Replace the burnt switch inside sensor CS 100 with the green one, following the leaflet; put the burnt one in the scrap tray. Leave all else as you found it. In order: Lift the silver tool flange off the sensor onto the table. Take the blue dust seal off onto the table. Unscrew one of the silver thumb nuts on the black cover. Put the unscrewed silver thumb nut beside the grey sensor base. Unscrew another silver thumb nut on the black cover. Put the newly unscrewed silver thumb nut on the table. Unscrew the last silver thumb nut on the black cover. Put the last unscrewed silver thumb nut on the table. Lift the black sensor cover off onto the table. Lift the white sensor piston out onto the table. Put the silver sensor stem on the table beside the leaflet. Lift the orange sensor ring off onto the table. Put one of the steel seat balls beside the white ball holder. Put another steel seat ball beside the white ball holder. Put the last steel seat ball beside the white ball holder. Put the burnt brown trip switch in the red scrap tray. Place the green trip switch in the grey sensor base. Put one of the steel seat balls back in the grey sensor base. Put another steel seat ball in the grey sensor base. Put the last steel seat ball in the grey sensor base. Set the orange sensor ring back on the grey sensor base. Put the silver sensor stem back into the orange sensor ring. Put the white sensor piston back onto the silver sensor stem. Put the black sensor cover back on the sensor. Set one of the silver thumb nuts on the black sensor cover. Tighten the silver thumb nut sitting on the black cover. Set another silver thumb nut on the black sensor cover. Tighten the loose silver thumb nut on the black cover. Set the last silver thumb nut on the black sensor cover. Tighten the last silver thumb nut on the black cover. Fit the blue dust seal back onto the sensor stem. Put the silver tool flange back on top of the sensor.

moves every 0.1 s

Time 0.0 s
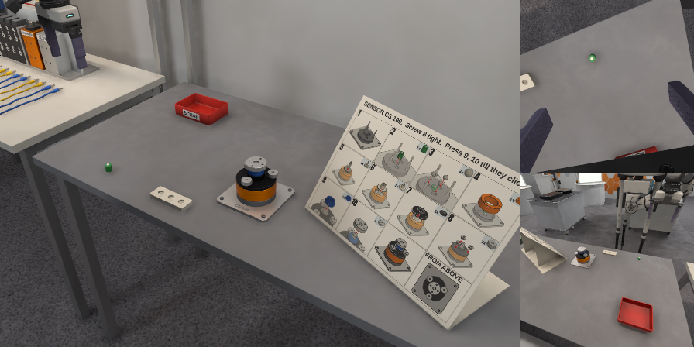C534 R383595511500600500425500566110e311568466

hold
Re500506504
Re501515510
Re503522515
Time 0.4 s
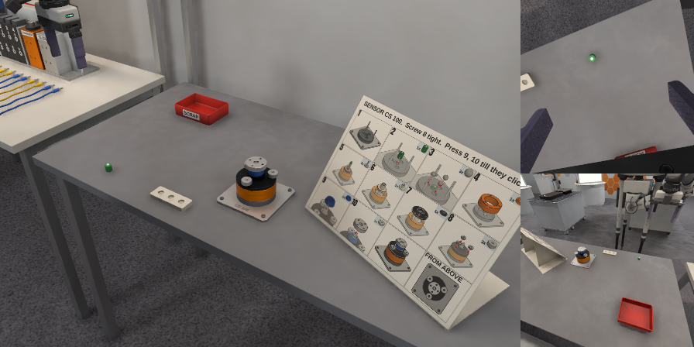C534 R383595511500600500425500566110e311571467

Re503518512
hold
hold
hold
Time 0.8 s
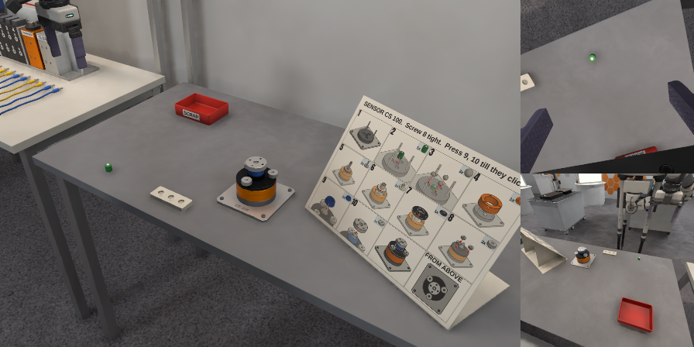C534 R383595511500600500425500566110e311575470

B504506504
B509514510
B516525518
B520532523
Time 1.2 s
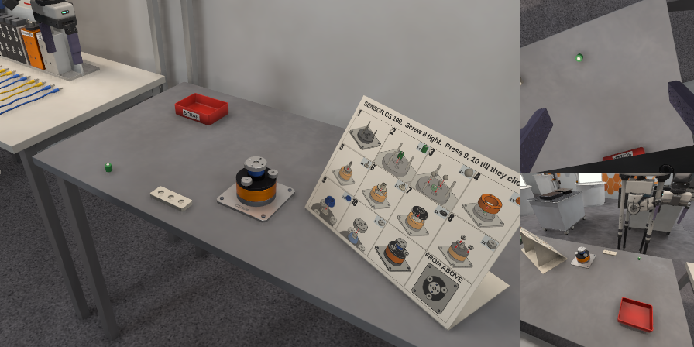C534 R376595519500600500422500563110e307575475

B524537526
B524538527
B523537526
B520533523
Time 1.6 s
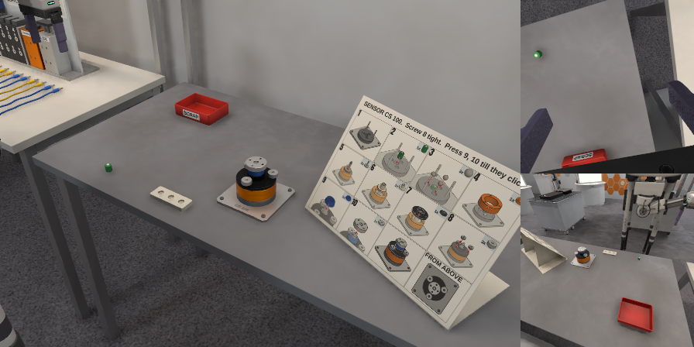C534 R358596540500600500418500557110e294575490

B516525518
B510516512
hold
hold
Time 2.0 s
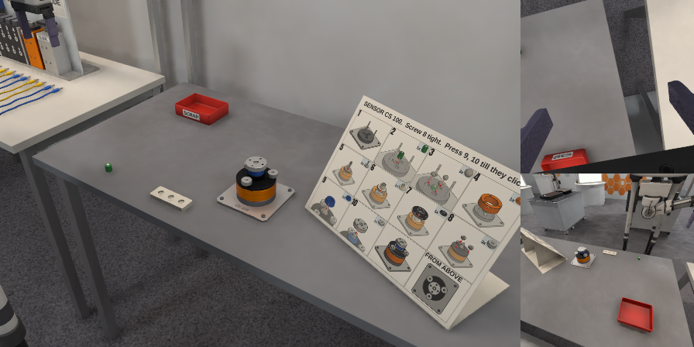C534 R351596547500600500416501555110e286575497

hold
hold
hold
hold
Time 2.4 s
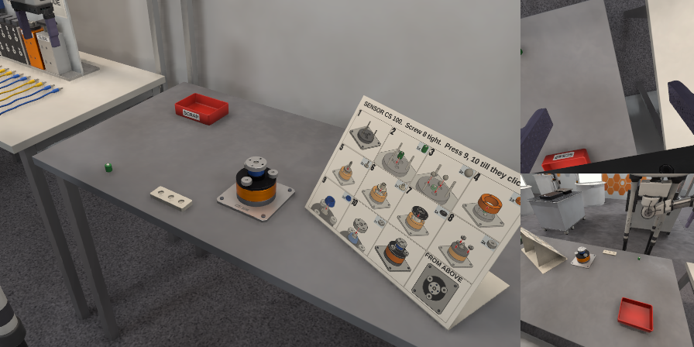C534 R352596547500600500416500555110e287575497

hold
R507501496500500500460e501491496
R514502492500500500460e503482493
R526503485500500500460e507482497
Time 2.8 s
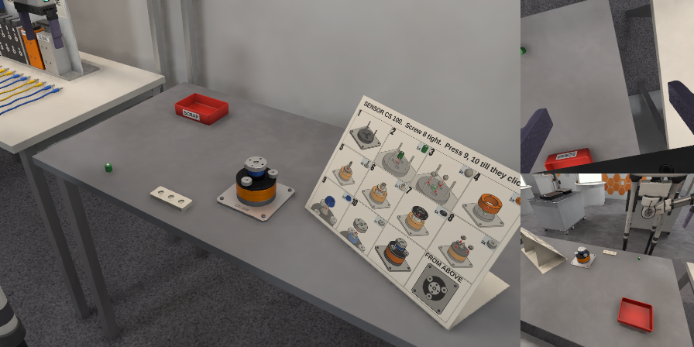C534 R355596545500600500416500555110e287572496

R536504479e511488505
R545505474500500500460e516489511
R549505472e521493518
R551506471e525495521
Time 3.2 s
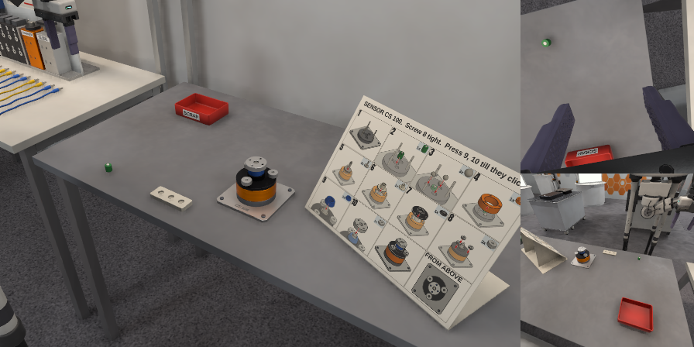C534 R373598534500600500416500555066e293567499

R551506471e528492520
R551506471e531486516
R550506470e534491520
R551507470e538496523
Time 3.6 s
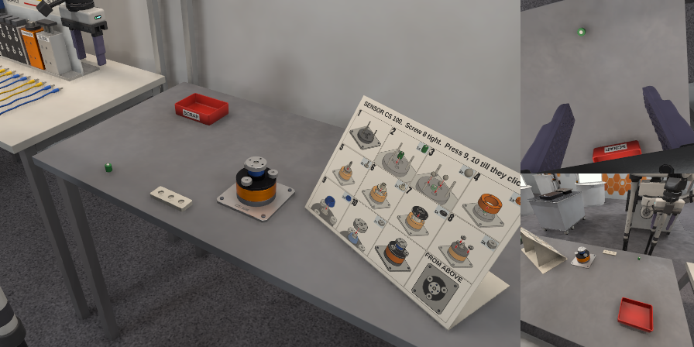C534 R394600523499600500416499555066e305563507

R551507471e543504528
R551507471e547505527
R550507471e551509527
R551508471e553504520
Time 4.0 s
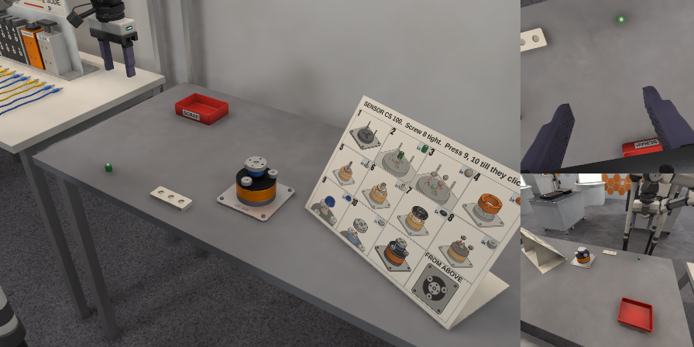C534 R414603511499600500416500555066e324564518

R551508471e554500514
R551508471e557505513
R550508471e558507510
R550511471e556502503
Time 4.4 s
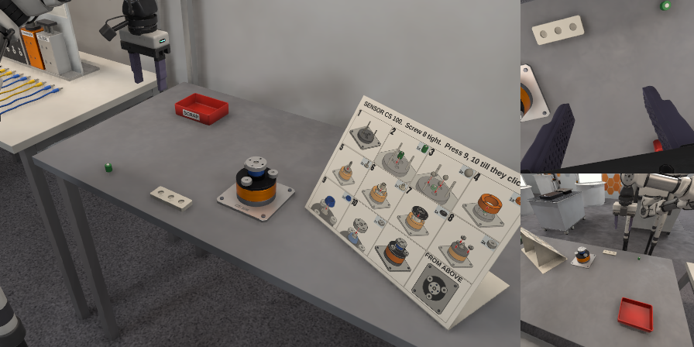C534 R435607499499600500416499555066e347566524

R550511471e557505500
R550511471e559512499
R550512471
R550514472
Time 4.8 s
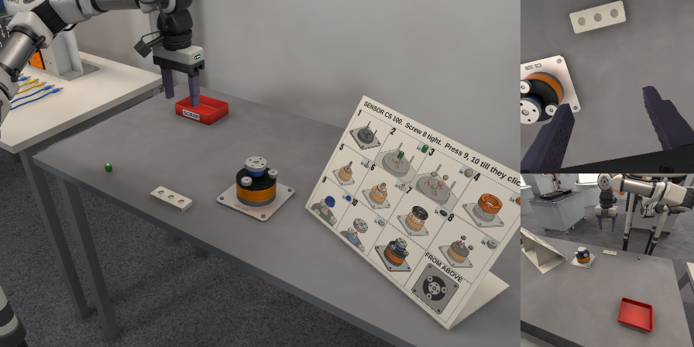C534 R455612488499600500416499555066e371569523

R550514472
R549517472
R548520472e548507480
R547525474e545509479
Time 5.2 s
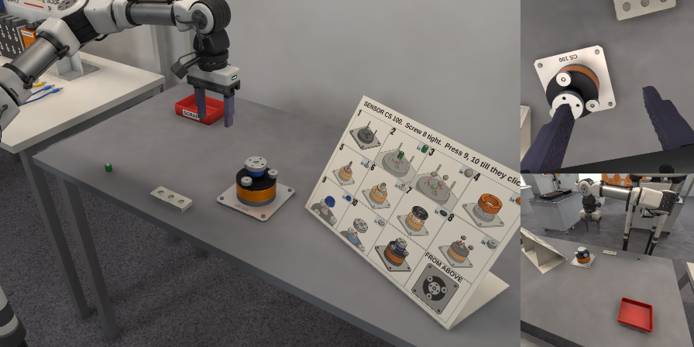C534 R474619476499600500416499555066e392572516

R543527476e540512480
R534530481e532516485
R523530488e521514490
R512524495e510510496
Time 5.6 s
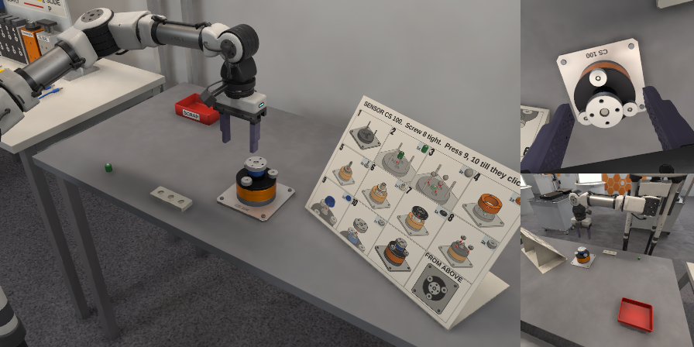C534 R487631469499600500416499555066e406577509

R505515498e504508500
R501506500
R500502500
hold
hold
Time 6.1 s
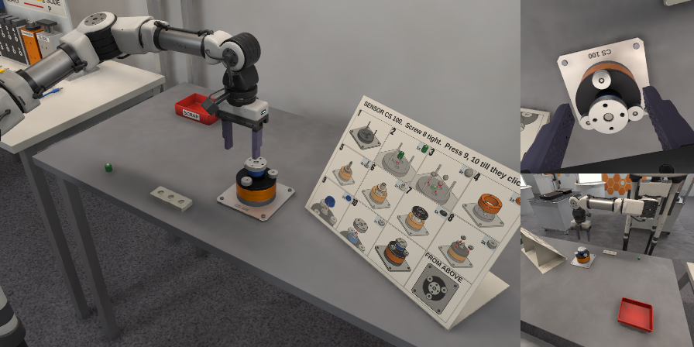C534 R487633469500600500416500555066e407579509

R504502505
R509506510
R516514516
R519521519
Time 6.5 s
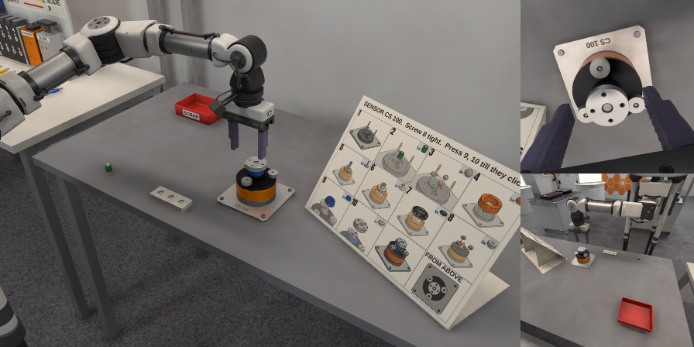C534 R491636473500600500416500555066e408581509

R516526516
R510528510e503512500
R504522504
R501513501
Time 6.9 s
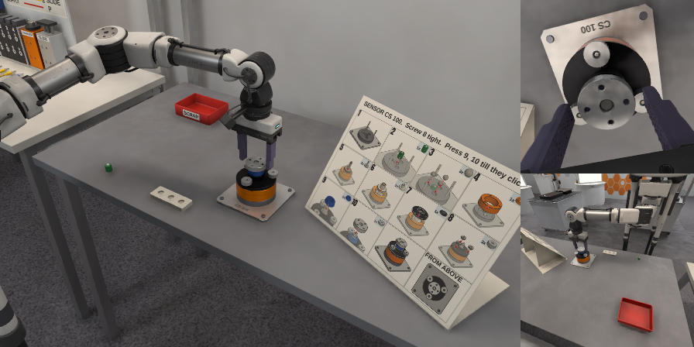C534 R495646477500600500416500555066e411587508

R500505500
R500502500
R500500500500499500500
R500500500500499500460
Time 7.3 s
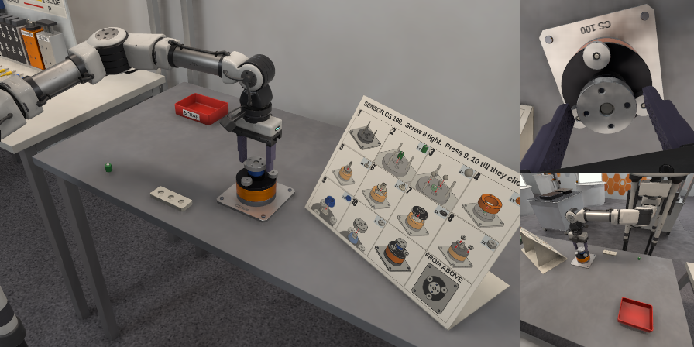C534 R495648477500600500416500554066e411587509

R500500500500500500460
R500500500500500500460
R500500500500500500460
R500500500500500500490
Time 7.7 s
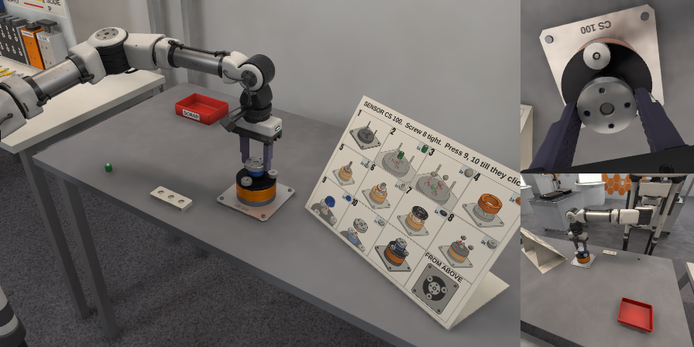C534 R495648477500600500416500554051e411588509

R500500500500500500490
R500500500500500500490
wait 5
R500497500
R500493500
R500484500
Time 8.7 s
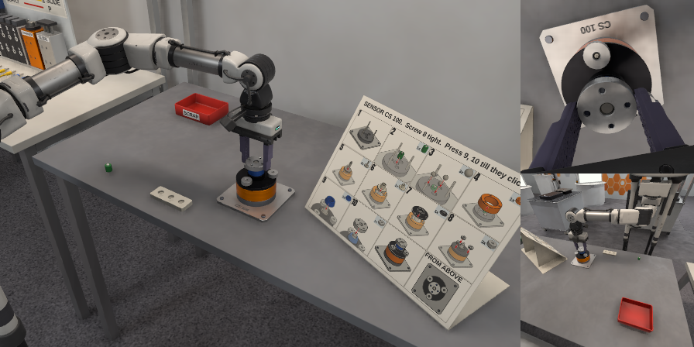C534 R495647477499600500416499554051e411587509

R499477503
R493480515
R487491530e481495514
R483505541e476500519
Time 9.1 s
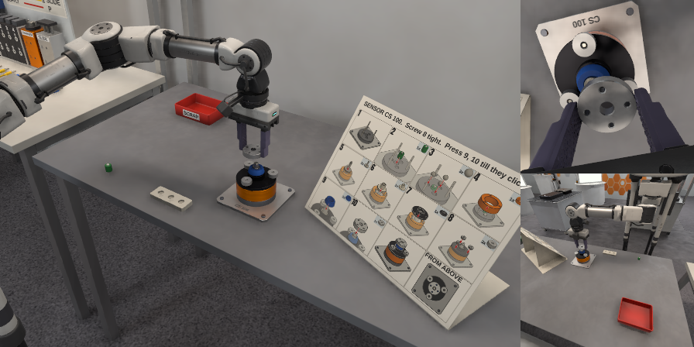C534 R493640483500600500416500554051e407585511

R482512545e474504520
R481518545e474509520
R481521545e474511519
R482525544e475513517
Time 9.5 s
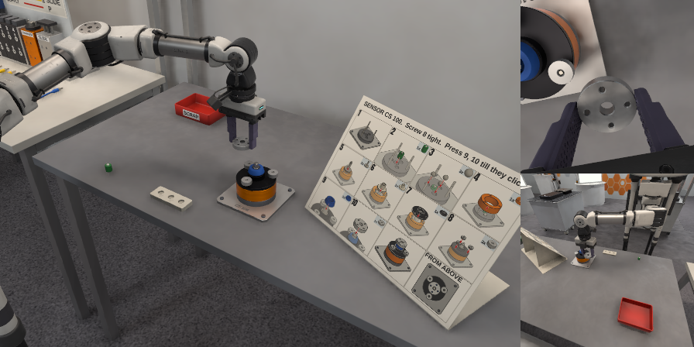C534 R485647501500600500416500554051e397587519

R483527543e477515515
R484530539e482515512
R485533536e482517511
R489535528e487517508
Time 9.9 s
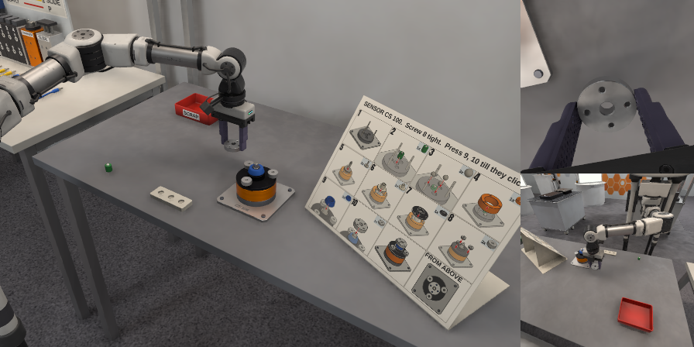C534 R479659517500600500416500554051e389594524

R492534521e491518506
R496528510e496515503
R498519504e499509501
R500511500
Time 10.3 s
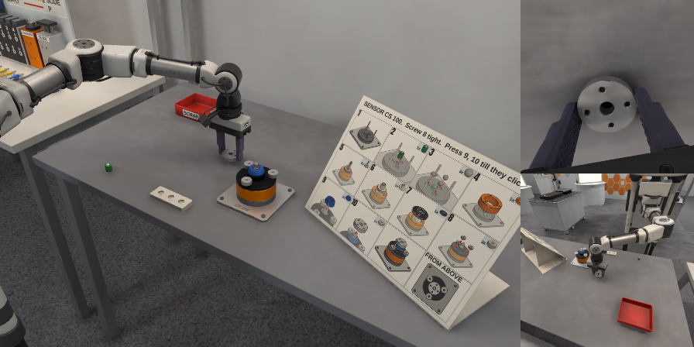C534 R476670522500600500416500554051e387600525

R500505500
R500503500
hold
hold
R500500500
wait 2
